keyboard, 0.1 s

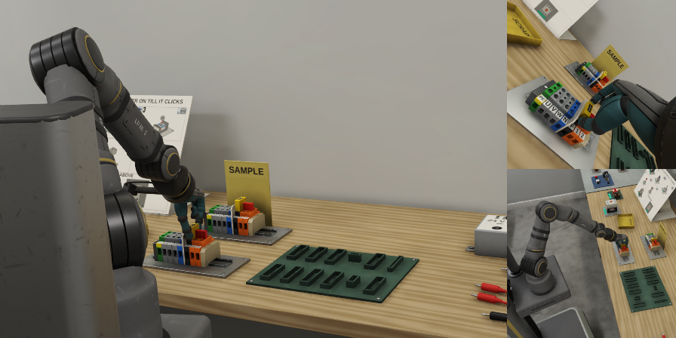R -149 483 1493, 3 99 15, 43 -15 89, 13, tips 13 22 104, 14 58 105, 5 38 53. Base. Camera 555, -2 24 97, 100 7 0

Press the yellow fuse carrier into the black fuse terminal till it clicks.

> a1 r1 x13 thumb -1 -8 2 index -2 8 2
